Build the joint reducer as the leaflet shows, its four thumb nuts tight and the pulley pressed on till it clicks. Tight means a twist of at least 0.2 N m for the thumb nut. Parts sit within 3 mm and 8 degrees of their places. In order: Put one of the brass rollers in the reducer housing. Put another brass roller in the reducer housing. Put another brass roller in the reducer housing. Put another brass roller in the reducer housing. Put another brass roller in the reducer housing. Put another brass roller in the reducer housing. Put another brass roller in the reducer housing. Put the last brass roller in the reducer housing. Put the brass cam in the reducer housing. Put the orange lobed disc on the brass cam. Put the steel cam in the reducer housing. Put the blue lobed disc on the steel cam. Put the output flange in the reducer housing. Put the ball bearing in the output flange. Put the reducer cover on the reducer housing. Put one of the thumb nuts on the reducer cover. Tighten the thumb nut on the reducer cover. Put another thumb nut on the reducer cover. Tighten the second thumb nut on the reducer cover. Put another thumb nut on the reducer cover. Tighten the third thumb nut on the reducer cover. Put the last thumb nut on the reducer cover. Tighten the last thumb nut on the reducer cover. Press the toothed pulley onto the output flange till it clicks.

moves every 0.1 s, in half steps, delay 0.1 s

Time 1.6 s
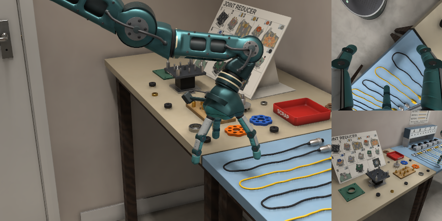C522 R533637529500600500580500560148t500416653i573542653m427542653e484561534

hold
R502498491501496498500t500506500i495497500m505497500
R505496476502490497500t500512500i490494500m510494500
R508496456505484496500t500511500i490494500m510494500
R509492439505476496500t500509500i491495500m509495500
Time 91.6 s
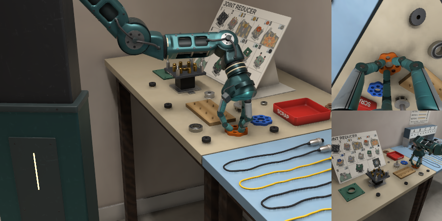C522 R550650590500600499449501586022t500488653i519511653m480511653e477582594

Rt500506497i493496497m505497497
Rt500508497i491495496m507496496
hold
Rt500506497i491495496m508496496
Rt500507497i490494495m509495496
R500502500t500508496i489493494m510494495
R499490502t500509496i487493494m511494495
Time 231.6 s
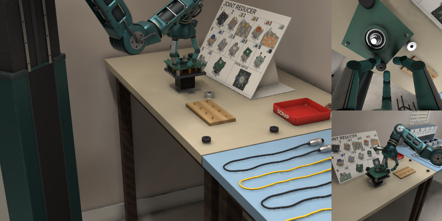C522 R510626673500600500548500413034t500475652i522513653m478513653e471588616

R488500499
Rt500499500
R499500502t500497501
R503500502t500497501
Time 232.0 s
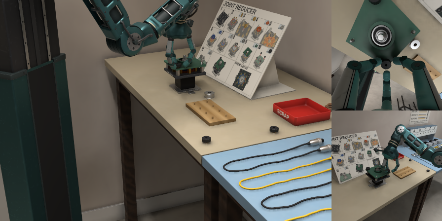C522 R507626673500600500548500413033t500477651i522513653m478513653e469589616

R519500505
R532500507
R524500508t500499500
R506500509
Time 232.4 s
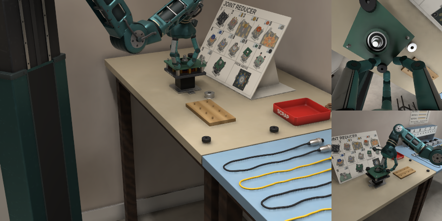C522 R511626674500600500548500413035t500474652i522513653m477513653e472588617

R490500507
R479498504
R476500509m502499499
R481500515m503498499
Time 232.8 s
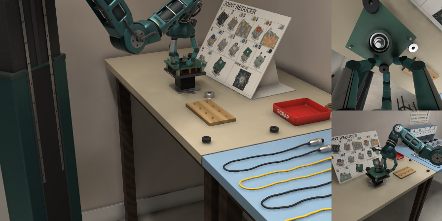C522 R509626675500600500549500413037t500474652i522513653m475514653e471588618

R489500522
R491500521m504498498
R478500506m505497498
R467500487m506496497
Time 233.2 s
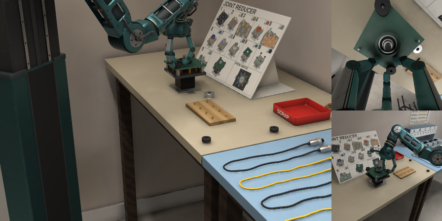C522 R507626678500600500549500413038t500474652i522513653m474515654e470588619

R481500478m503498499
R503500477m499500501
R507502470
R501500468i496497498
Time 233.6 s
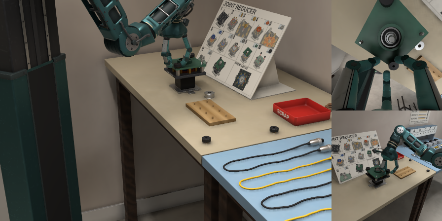C522 R504626675501600500549500413038t500474652i526515654m478513652e467590616

R490500470i495497498
R483500477i494497498
R486502482
R497500490i493496497
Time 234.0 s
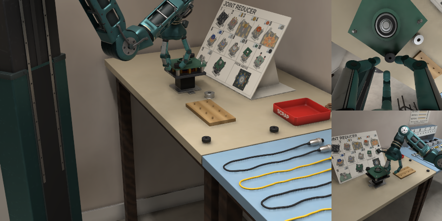C522 R502626669500600500549500413038t500474652i526515653m478513653e465592613

R519500512
R537500531i498499499
R529498527i501501501
Ri502501501
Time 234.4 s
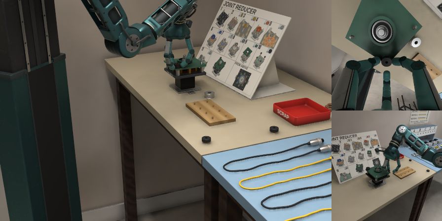C522 R507626672500600500548500412033t500474652i520511651m478513653e468590615

R499500504i502501501
R498498499i502501501
hold
hold
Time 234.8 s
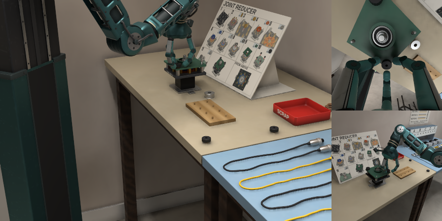C522 R507626673500600500549500413035t500474652i522513652m478513653e469589616

R502502501500460500500
R502504501498426499500
R502502501500444500500
hold
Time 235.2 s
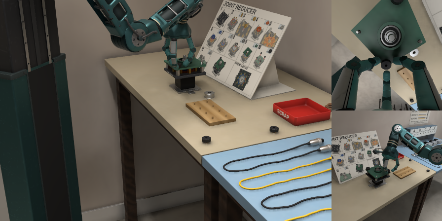C522 R507626673501600500574499433035t500474652i522513652m478513653e472587619

R498498499499498502500
hold
Rt500502500i498499500m503499500
Rt500504500i496498500m504497500
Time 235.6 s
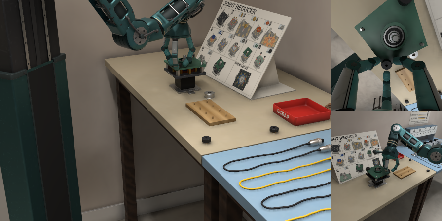C522 R507626673500600500577500436035t500474652i522513652m478513653e473586620

Rt500504500
Rt500504500i496498500m505497500
Rt500504500i496498500m505497500
Rt500504500i496498500m505497500
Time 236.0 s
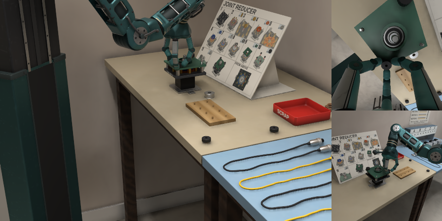C522 R507626673500600500577500436026t500478652i519511652m482510653e473586620

Rt500499500i498499500m505497500
Rt500504498i494496497m506496497
Rt500514493i482490489m517490489
Rt500519491i478487486m521488485
R500500500500506500500t500517492
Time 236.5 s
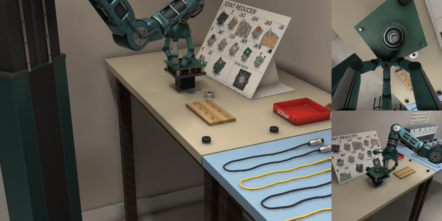C522 R507626673500600499577500436019t500480652i516509652m486508652e473586620

R500498500501538498500i480488488m520489487
R500498500501574498500
R500498500500588500500i481488488
R500498500500590500500t500518491i480488487m521488486
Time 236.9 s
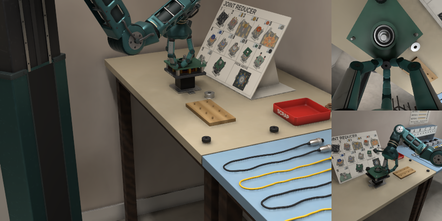C522 R507626673500600499548500412018t500480652i515509652m487508652e470589617

R500500500500592497500t500521490i477486485m523486484
R502498501500592497500t500523488i474484482m526484481
R502498501501592498500t500524487i473484481m527484480
R503498500501586498500i474484481m527483479
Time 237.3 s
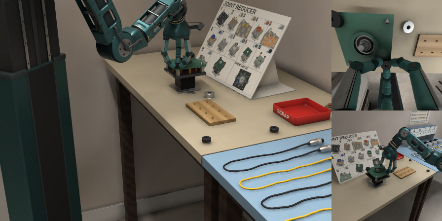C522 R507626673500600499489499401018t500481652i515508651m487508652e462593612

R503498500501552498500i474484481m527483479
R503498500500518497500
hold
hold
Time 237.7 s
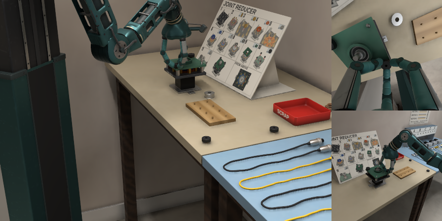C522 R507626673501600500449500414018t500481652i515508651m487508652e458594612

Rt500518491i480487487m521487486
Rt500506497i493495496m508495496
Rt500499500i501500500m499500500
Rt500499500
Rt500498500i501501500m499500500
Rt500498500i501501500m499500499
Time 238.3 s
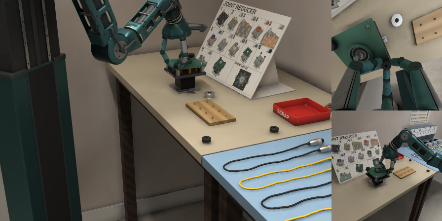C522 R507626673501600500449501414023t500479652i516509652m484509653e458594612

Rt500495500i505503500m496502499
Rt500497500m494503499
hold
Ri502501500m497502500
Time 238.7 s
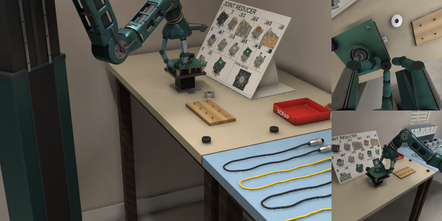C522 R507626673501600500450500414032t500475652i520512652m479512652e458594612

Rt500499500
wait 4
R497500500
hold
hold
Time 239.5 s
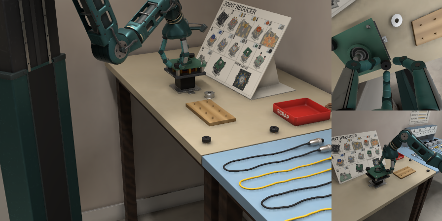C522 R507626673501600500450500413035t500474652i522513652m477513652e458594612

hold
R500500500499460502500
R500500500499422502500
R503500500502410501500
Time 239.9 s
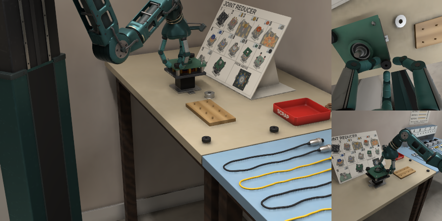C522 R507626673501600499469499405035t500474652i522513652m477513652e459594612

R503500500502410501500
R500500500499408502500
R500498500499408502500
R502498501500408500500
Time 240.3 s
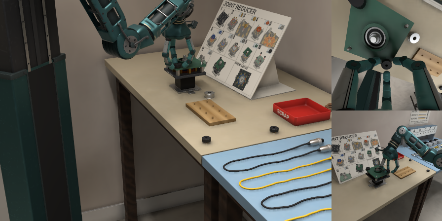C522 R507626673501600499537499407035t500474652i522513652m477513652e466591614

R502500501502416501500
R500500500500448503500
R500498500499482502500
hold
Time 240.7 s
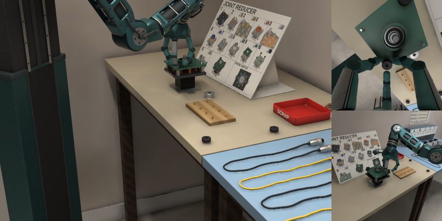C522 R507626673500600500576500435035t500474652i522513652m477513652e473587619

R500500500
Rt500502500i499499500m501499500
Rt500504500i497498500m503498500
hold
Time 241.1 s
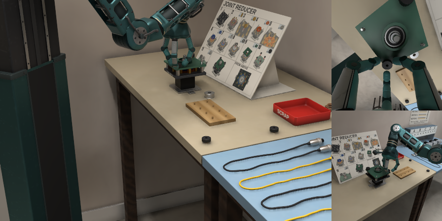C522 R507626673500600499577500436035t500474652i522512652m477513652e473586620

Rt500504500i497498500m503498500
Rt500504500i497498500m503498500
Rt500504500i497498500m503498500
Rt500504500i496498500m503498500
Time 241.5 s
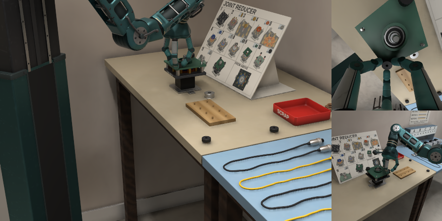C522 R507626673500600499577500436025t500480652i518510652m481511652e473586620

Rt500499500i501500500m504498500
hold
Rt500505498i494496497m504498498
Rt500514494i482490491m515491491
Rt500519492i477487487m521488487
R500500500500506500500t500517492
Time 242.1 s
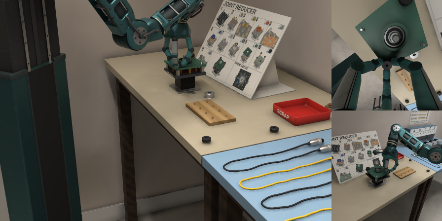C522 R507626673500600499577500436020t500482652i517510652m485509652e473586620

R500500500501538498500m519489488
R501500498501574498500
R501498498500590500500t500517491i477487486m520488487
R501500498500592500500
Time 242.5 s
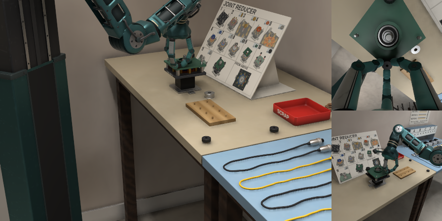C522 R507626673500600500562499422019t500483652i516509652m486508651e470589617

R501500498501592498500t500520489i474485483m523487485
R501498498500592497500t500522488i472484481m525486482
R502500497498592499500t500523487i471483480m527485481
R502498497501586498500m526485481
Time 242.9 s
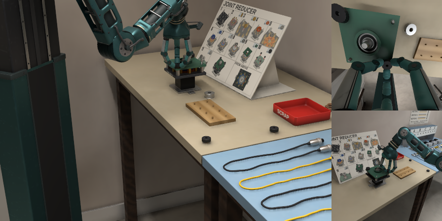C522 R507626673500600500498500400018t500483652i516509652m486508651e462593612

R501498496501552498500
R501498496498518499500
hold
hold
